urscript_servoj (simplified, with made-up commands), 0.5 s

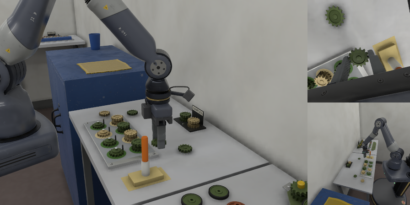R joints 39 43 97 0 40 -14, 386 -263 866, 0 0 -100, -42 -91 0, 42. Torso joints 524. Base. Camera -113 -849 1275, 59 72 -36, 77 -64 -1
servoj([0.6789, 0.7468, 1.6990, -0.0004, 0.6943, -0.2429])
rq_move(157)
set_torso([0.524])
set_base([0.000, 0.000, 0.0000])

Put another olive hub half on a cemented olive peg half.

servoj([0.6127, 0.5569, 2.0747, -0.0088, 0.5150, -0.1195])
rq_move(180)
set_base([0.000, 0.000, -0.0003])
